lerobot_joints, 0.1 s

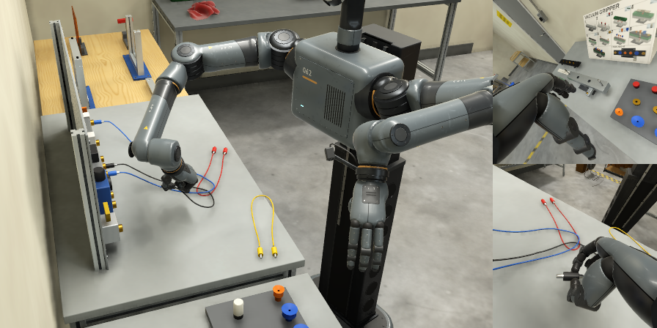R joints 73 51 -89 77 -85 97 54, 491 -227 86, 19 -40 -90, -97 7 -24, 2, tips 16 32 108, 25 56 109, 6 45 64, -14 43 56. L joints 69 125 -67 122 -100 68 -112, 441 435 303, 0 0 -100, -71 -71 0, 96, tips 17 13 122, 29 -106 123, 6 -107 125, -18 -107 121. Torso joints 730. Base. Camera 1175 1002 1075, -52 -66 -54, -79 61 2
{"right_j1.pos": 73.2, "right_j2.pos": 50.9, "right_j3.pos": -89.0, "right_j4.pos": 76.9, "right_j5.pos": -84.8, "right_j6.pos": 97.4, "right_j7.pos": 54.1, "right_grip.pos": 2, "right_thumb_x.pos": 16.4, "right_thumb_y.pos": 31.8, "right_thumb_z.pos": 107.8, "right_index_x.pos": 24.8, "right_index_y.pos": 56.1, "right_index_z.pos": 108.8, "right_middle_x.pos": 5.6, "right_middle_y.pos": 44.9, "right_middle_z.pos": 63.7, "right_ring_x.pos": -13.5, "right_ring_y.pos": 42.5, "right_ring_z.pos": 56.4, "left_j1.pos": 69.4, "left_j2.pos": 125.0, "left_j3.pos": -67.3, "left_j4.pos": 122.0, "left_j5.pos": -100.5, "left_j6.pos": 68.0, "left_j7.pos": -112.2, "left_grip.pos": 100, "left_thumb_x.pos": 16.9, "left_thumb_y.pos": 12.6, "left_thumb_z.pos": 122.0, "left_index_x.pos": 29.1, "left_index_y.pos": -106.0, "left_index_z.pos": 123.5, "left_middle_x.pos": 5.6, "left_middle_y.pos": -106.9, "left_middle_z.pos": 124.6, "left_ring_x.pos": -18.0, "left_ring_y.pos": -107.0, "left_ring_z.pos": 121.0, "t1.pos": 730.2, "forward.pos": 0.0, "left.pos": 0.0, "turn_left.pos": 0.0}

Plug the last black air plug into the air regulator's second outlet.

{"right_j1.pos": 74.2, "right_j2.pos": 58.9, "right_j3.pos": -88.9, "right_j4.pos": 85.6, "right_j5.pos": -90.9, "right_j6.pos": 92.1, "right_j7.pos": 42.2, "right_grip.pos": 0, "right_thumb_x.pos": 18.4, "right_thumb_y.pos": 38.8, "right_thumb_z.pos": 104.9, "right_index_x.pos": 24.8, "right_index_y.pos": 49.1, "right_index_z.pos": 104.9, "right_middle_x.pos": 5.6, "right_middle_y.pos": 45.0, "right_middle_z.pos": 63.7, "right_ring_x.pos": -13.4, "right_ring_y.pos": 42.4, "right_ring_z.pos": 56.4, "left_j1.pos": 69.4, "left_j2.pos": 124.9, "left_j3.pos": -67.3, "left_j4.pos": 122.0, "left_j5.pos": -100.6, "left_j6.pos": 68.1, "left_j7.pos": -112.1, "left_grip.pos": 100, "left_thumb_x.pos": 16.8, "left_thumb_y.pos": 12.6, "left_thumb_z.pos": 122.0, "left_index_x.pos": 29.1, "left_index_y.pos": -106.0, "left_index_z.pos": 123.5, "left_middle_x.pos": 5.6, "left_middle_y.pos": -106.9, "left_middle_z.pos": 124.6, "left_ring_x.pos": -18.0, "left_ring_y.pos": -107.0, "left_ring_z.pos": 121.0, "t1.pos": 730.1, "forward.pos": -0.1, "left.pos": 0.0, "turn_left.pos": 0.0}
